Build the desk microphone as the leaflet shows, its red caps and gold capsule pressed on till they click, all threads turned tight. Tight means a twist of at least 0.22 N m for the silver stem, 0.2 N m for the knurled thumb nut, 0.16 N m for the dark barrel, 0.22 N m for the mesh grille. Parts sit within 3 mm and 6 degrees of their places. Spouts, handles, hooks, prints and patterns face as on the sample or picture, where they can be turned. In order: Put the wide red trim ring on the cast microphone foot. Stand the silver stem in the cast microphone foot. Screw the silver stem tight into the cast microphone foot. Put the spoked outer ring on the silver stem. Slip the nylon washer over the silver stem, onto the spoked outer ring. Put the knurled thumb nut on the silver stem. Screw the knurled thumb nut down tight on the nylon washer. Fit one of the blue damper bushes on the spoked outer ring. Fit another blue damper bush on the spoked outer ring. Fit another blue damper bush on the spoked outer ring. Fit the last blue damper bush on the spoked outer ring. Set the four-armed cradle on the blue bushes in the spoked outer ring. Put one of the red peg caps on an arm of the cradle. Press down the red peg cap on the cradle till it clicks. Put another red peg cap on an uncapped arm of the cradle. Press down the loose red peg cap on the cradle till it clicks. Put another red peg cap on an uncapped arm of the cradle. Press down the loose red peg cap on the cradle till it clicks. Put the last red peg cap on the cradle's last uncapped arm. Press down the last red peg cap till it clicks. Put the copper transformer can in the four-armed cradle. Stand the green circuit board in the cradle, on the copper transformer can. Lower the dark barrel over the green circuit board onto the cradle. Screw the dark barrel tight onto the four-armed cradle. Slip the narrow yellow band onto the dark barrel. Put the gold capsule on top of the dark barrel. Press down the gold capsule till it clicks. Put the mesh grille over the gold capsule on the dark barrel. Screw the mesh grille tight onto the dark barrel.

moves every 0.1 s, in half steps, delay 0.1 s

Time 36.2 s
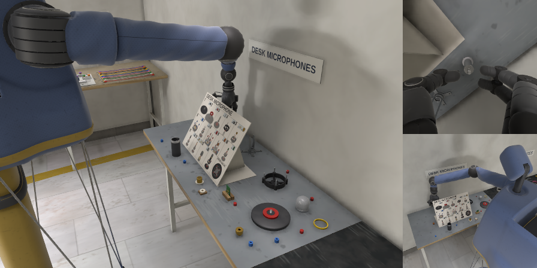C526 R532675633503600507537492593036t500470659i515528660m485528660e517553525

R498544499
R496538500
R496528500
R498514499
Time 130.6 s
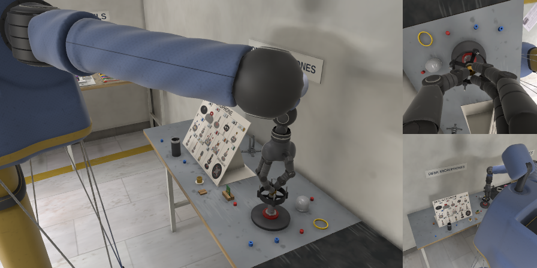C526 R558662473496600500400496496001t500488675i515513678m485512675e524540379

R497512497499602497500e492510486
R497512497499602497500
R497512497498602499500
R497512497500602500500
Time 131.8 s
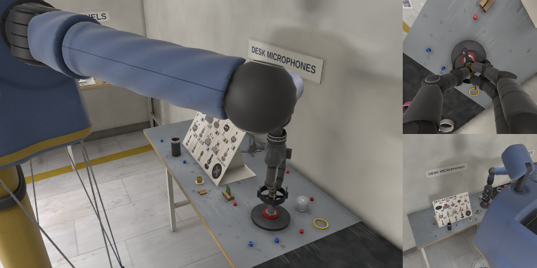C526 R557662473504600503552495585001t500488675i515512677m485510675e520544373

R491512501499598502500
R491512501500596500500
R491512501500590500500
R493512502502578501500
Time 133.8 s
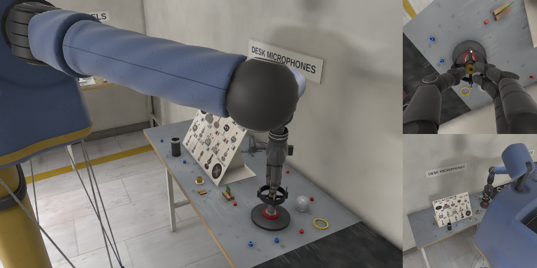C526 R558660472501600504510496599013t500481677i515517678m485516678e520542373

R502496501498402499500e508492512
R501496503498402499500
R500496504500402500500
R499498502499402502500
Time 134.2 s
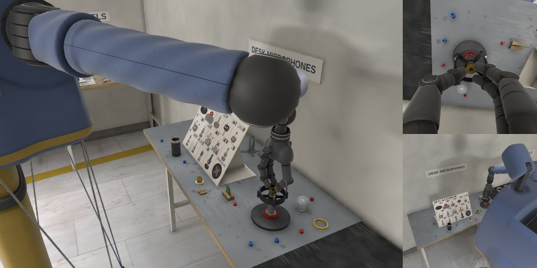C526 R558660472499600503442497581013t500481677i515517678m485516678e521541375

R499498502500402500500e511494517
R499498504500402500500
R496496505500400500500
R496496505500400500500
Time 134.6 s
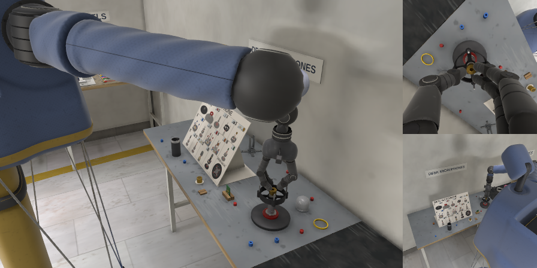C526 R559660473497600501403497524013t500481677i515517678m485516678e523540378

R497496503500398500500e508492514
R497496503498398499500
R495498502498398499500
R494498504500398500500
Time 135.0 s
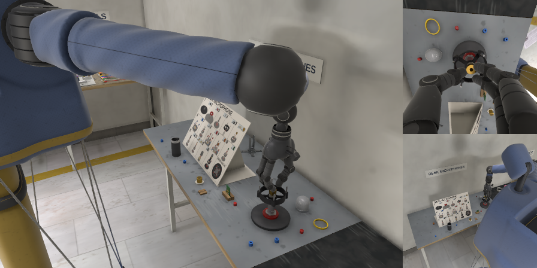C526 R559660473498600498412497452013t500481677i515517678m485516678e525538380

R495496502500398500500e504490506
R495496502500398500500
R493496502500398500500t500501500i500499500m500499500
R493496502500398500500t500504499i500497499m500497499
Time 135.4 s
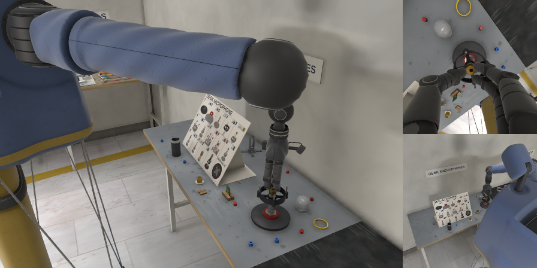C526 R558660474500600496468496405013t500481677i515517678m485517678e525536382

R494498500500398500500t500501500i500499500m500499500e499494497
R494498500500400500500t500503499i500497499m500497499
R494496500500402500500t500502500i500498500m500498500
R494500498500408500500
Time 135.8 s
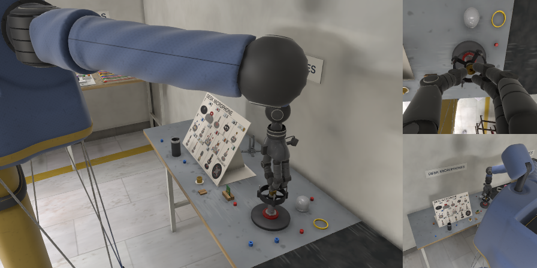C526 R557660474502600497540496409009t500484676i515515678m485515678e525535381

R494506498499414502500t500499501i500500501m500500501e499496497
R494512498499442502500t500501500i500499500m500499500
R496516500500478500500t500500501
R496514500501520498500t500505500i500495500m500499500
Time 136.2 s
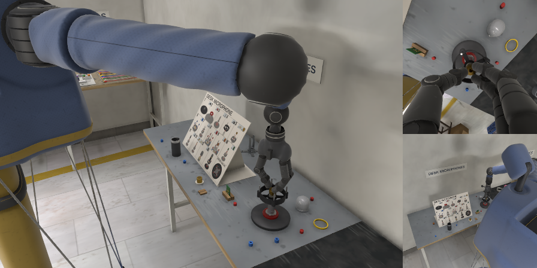C526 R557662473503600498584496446007t500485676i515514678m485514678e525534381

R497508501501554498500t500499500i500499500
R497510501500580500500t500502499i500497499m500496499
R500510500500594500500t500503498i500496498m500494498e505512510
R500508500500600500500m500495498e504510508
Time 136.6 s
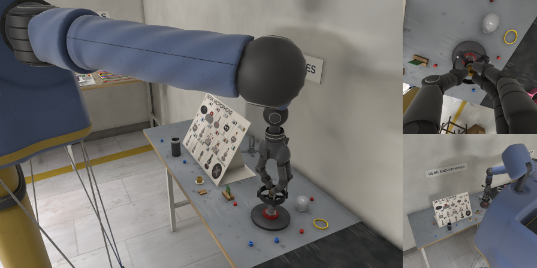C526 R557662474503600497563496423006t500486676i515514678m485515679e525536381

R500508500500604500500m500495498e502510505
R500508500500606500500
R500508500500606500500
R498508499500604500500
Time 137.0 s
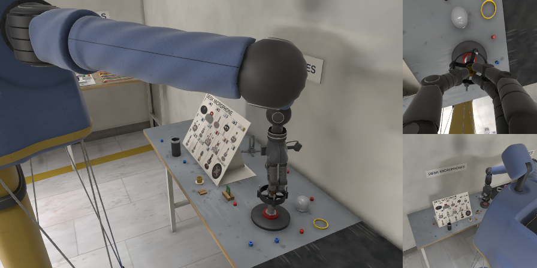C526 R558663474501600496496496400005t500487675i515514678m485515678e526537382

R499508497501604498500e497514497
R499508497501606498500e496512494
R499508497500606500500e495510492
R497508497500606500500e495512492
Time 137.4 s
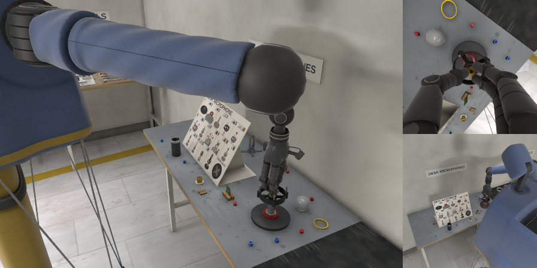C526 R558663473499600497429497429005t500487675i515514678m485515678e525539382

R496508499500606500500e493510489
R496508499501604498500
R496508499501604498500
R496508499500604500500
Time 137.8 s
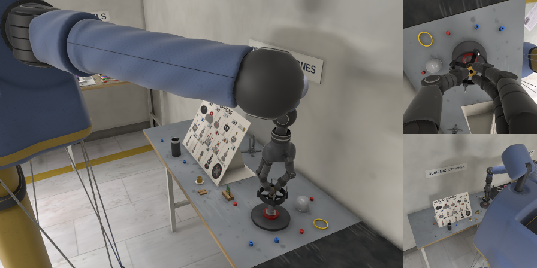C526 R558663473497600500400497496005t500487675i515514678m485515678e524540379

R496508499500604500500
R494508498500602500500e490510486
R494508498501600498500e490508486
R494508500501600498500e492508488
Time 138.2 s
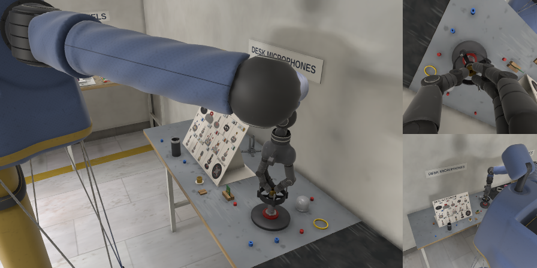C526 R558663472498600502423497564005t500487675i515514678m485515678e522542377

R494508500500602500500e495508492
R494508500500602500500
R494508500500600500500
R494508500500600500500
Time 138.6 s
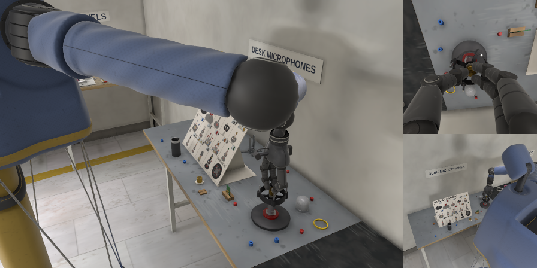C526 R558663472500600503484497599005t500486675i515513678m485514678e521543375

R494508500500600500500
R493508502501600498500e497506497
R493508502501598498500
R495508502500598500500
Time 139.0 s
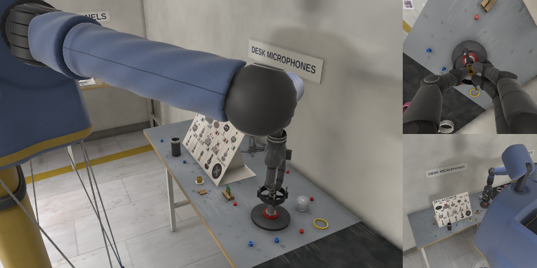C526 R557663472503600503552496585005t500486675i515513678m485514678e520545374

R495508502500598500500
R495508502500596500500
R495508502500590500500e502508505
R495508502500578500500e502506505
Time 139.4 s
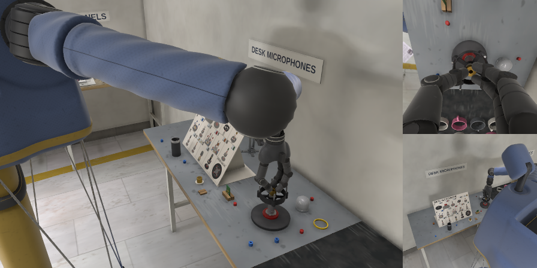C526 R557663473504600501594496533005t500486675i515513678m485514678e520547375

R496508500500546500500e501504503
hold
hold
R496508500500502500500
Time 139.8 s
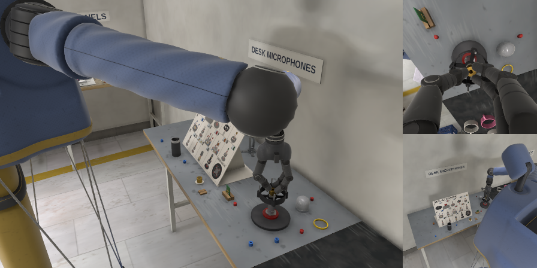C526 R557663473504600500600496498005t500486675i515513678m485515678e521546376

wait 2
R497494501500498500500
R498482499500488500500t500501500i500499499m500498499
R498482499500462500500t500497501i500502500m500501500
R496486499500434500500t500494501i500504500m500504500
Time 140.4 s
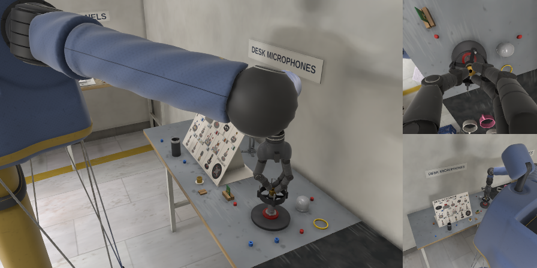C526 R557662473504600500600496502003t500488675i515513678m485513678e521546375

R496492499500414500500
R497496497500406500500t500497501e496490492
R499498497500404500500
R501496498500402500500
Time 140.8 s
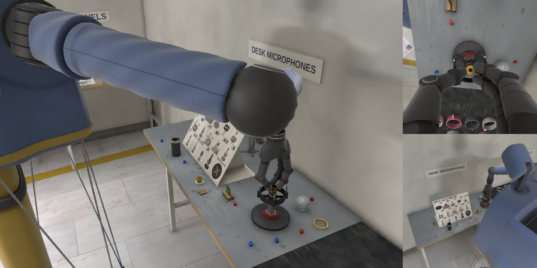C526 R557660472504600502583496555012t500482676i515516678m485517678e520545374

R501496498500402500500
R500498500500402500500
R500498500500402500500e504492506
R499498502498402499500
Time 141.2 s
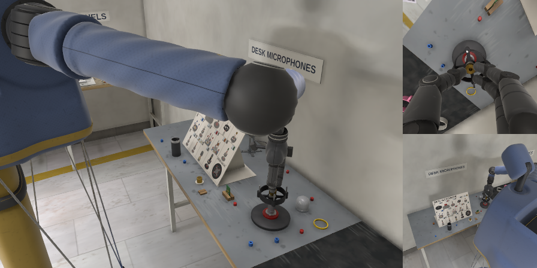C526 R558660472502600503535496593013t500481677i515516678m485517678e520544373

R501494503500402500500
R499496502500404500500
R502496501500404500500
R499498502500402500500e510492514
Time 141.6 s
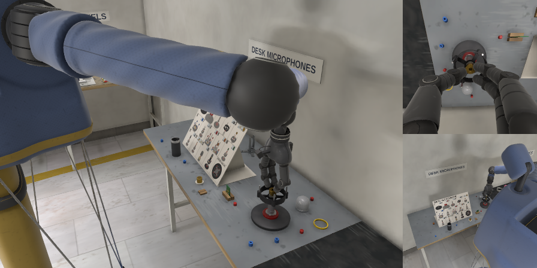C526 R558660472499600503458497591013t500481677i515516678m485517678e521542374

R499498502500402500500
R499496504498402499500
R499496504498402499500
R498496506500400500500
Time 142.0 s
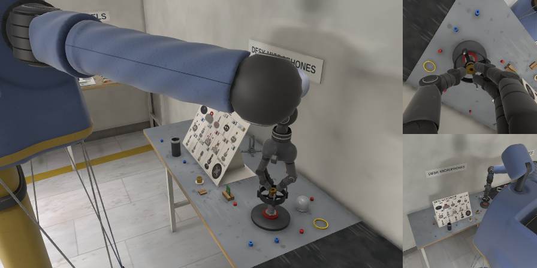C526 R559660472497600501409497541013t500481677i515516678m485517678e522541377

R499496504500398500500e508494514
R497496503500398500500
R497498503500398500500
R495500502500398500500e507496511
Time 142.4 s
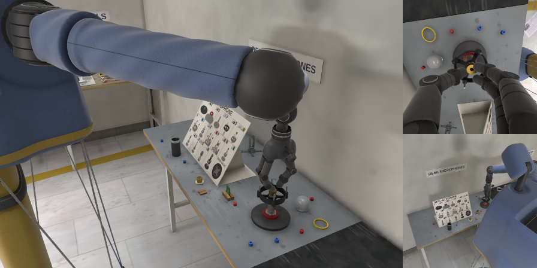C526 R559660473497600499405497469013t500481677i515516678m485517678e524540380

R494496504500398500500
R494494504500398500500
R493496502500398500500e504490506
R493498502500398500500t500501500
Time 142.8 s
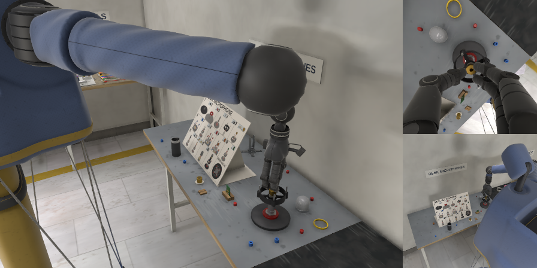C526 R558660474499600497451497413013t500481677i515516678m485517678e525539381

R493496502500398500500t500504499i500498500m500498500
R494496500500398500500t500504500i500497500m500497500
R494496498500400500500t500502499i500499500m500499500
R494498498500402500500t500500501e498490495
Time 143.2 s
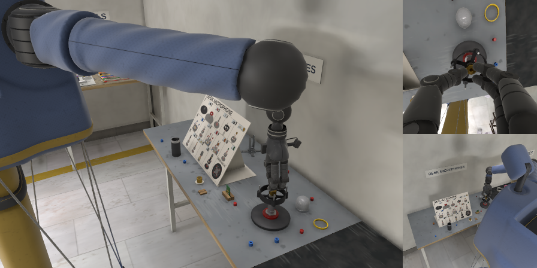C526 R558660474501600497523496403009t500484676i515515678m485516678e525537381

R494502500500408500500t500501500i500499500m500499500
R494506500500414500500t500504499i500497499m500497499
R494512498500442500500t500501500i500501500m500501500
R496516499500478500500t500502499i500499500m500499500
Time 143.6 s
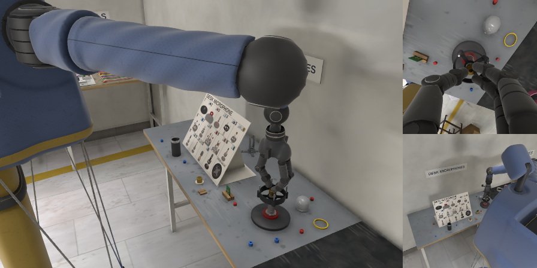C526 R557661474503600498579496438006t500486676i515514678m485515678e525535380

R496514500500520500500t500503499i500498499m500498500
R497510501500554500500i500497499
R499508502500580500500
R500508500500594500500e505508510
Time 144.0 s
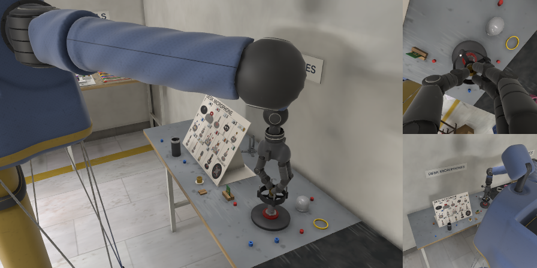C526 R557663474503600498575496433004t500489675i515515678m485515678e525537381

R500508500500600500500
R500508500498604499500
R500508500498606499500
R501508498501606498500
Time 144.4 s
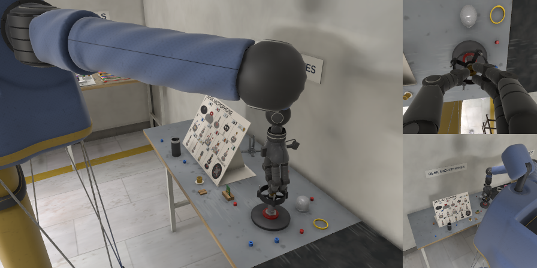C526 R558663474501600497515496401004t500489675i515515678m485515678e525538382

R499508497501606498500e497512497
R499508497500606500500e498510499
R499508497500606500500e498512499
R497508497500604500500e496512494
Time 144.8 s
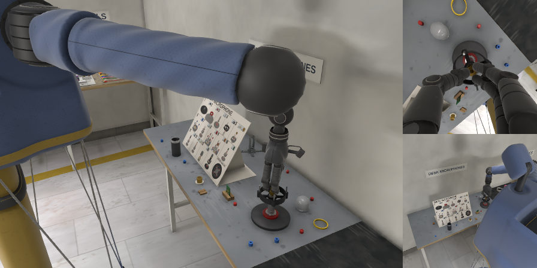C526 R558663474499600497443497418004t500489675i515515678m485516678e525540382

R497508497500604500500e495512492
R497508497500606500500e495512492
R495508496500606500500
R494508498500606500500
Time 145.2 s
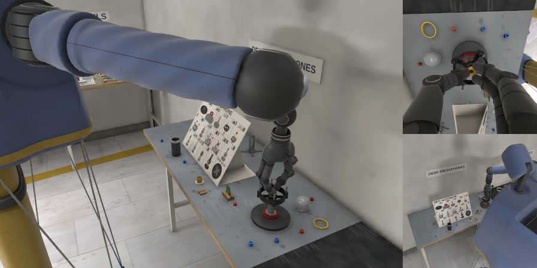C526 R559663473498600499403497478004t500489675i515515678m485515678e524541380

R494508498500604500500
R494508498500602500500
R494508500500600500500e493510491
R494508500500602500500e495504492
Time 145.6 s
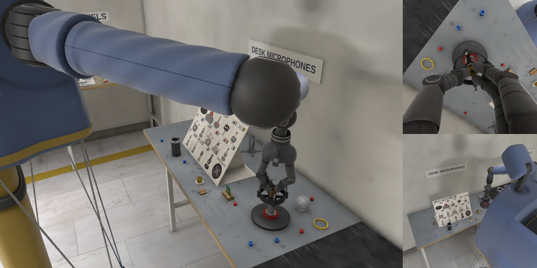C526 R558663472498600502413498549004t500489675i515515678m485515678e522543377

R494508500500602500500
R494508500500602500500
R494508500502600501500
R493508502502602501500
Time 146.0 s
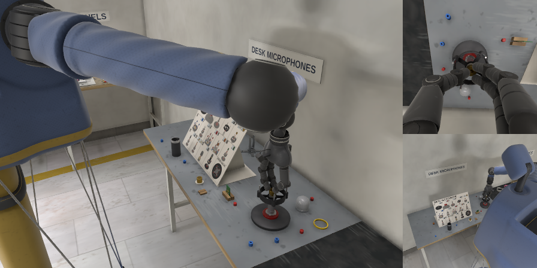C526 R558663472500600502466498594003t500489675i515515678m485515678e521544375

R493508502500602500500e497506497
R495508502500600500500
R494510504501598498500
R495508502501598498500
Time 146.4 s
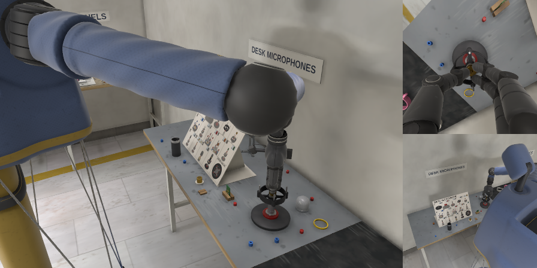C526 R557663472502600502536497593003t500489675i515514678m485515678e520545374

R495508502503598499500
R497510503503598499500e500510504
R497510503500596500500e502508505
R497508503500592500500e504508508
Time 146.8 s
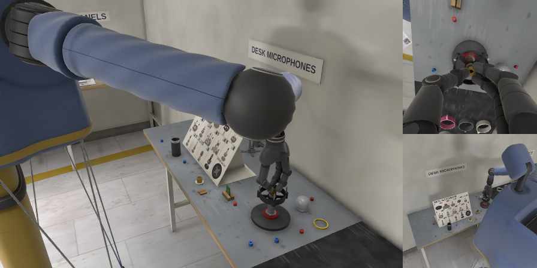C526 R557663472504600501587496549003t500489675i515514678m485515678e520547374

R497508503501578498500e501506503
R497508501501546498500e500504500
R497508501e498510499
Re498508499
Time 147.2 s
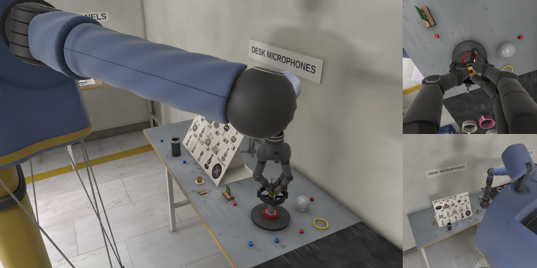C526 R557663473504600500600496499003t500489675i515514678m485515678e521547376

hold
R497504501m500497499
R497494501500498500500t500499501i500499500m500499500
R500484500500484500500t500495502i500501500m500501500
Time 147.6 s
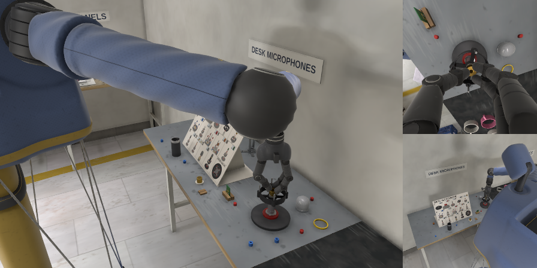C526 R557663473504600500600496499003t500489675i515514678m485515678e521547376

R498482499500456500500t500493501i500503500m500502500
R496486499500430500500t500494501
R496492499500414500500
R499496497500406500500e496492492
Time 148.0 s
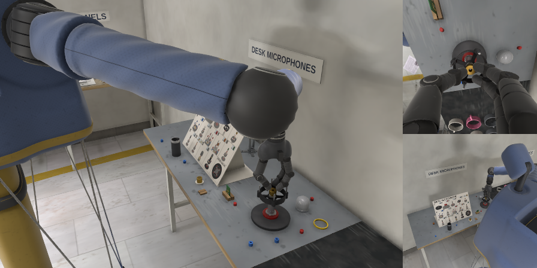C526 R557661473504600501596496528011t500482676i515516678m485516678e520546375

R501498498500404500500
R501496498500404500500
R499498497500404500500e499494497
R500498500500402500500
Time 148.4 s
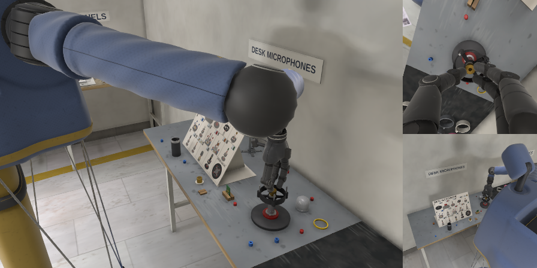C526 R557660472503600502557497582013t500482677i515517678m485517678e520545373

R500496500500402500500
R500496500500402500500
R500498500500404500500e504496506
R501498503500404500500
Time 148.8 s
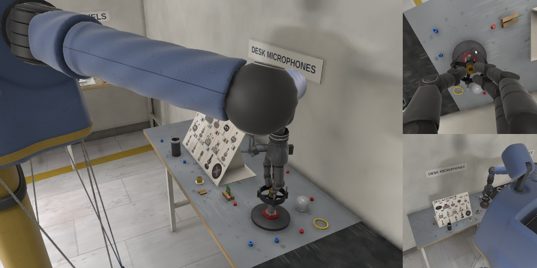C526 R558660472500600503489497599013t500481677i515517678m485517678e520544373

R501496503500404500500
R499496502500402500500e508492512
R497498503498400499500
R499496504498400499500
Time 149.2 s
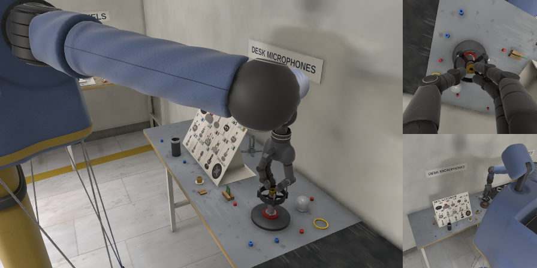C526 R558661472498600503427497568013t500481677i515517678m485517678e521542375

R499496504500398500500
R499496504500398500500
R499498504500398500500e509494516
R496498505500400500500
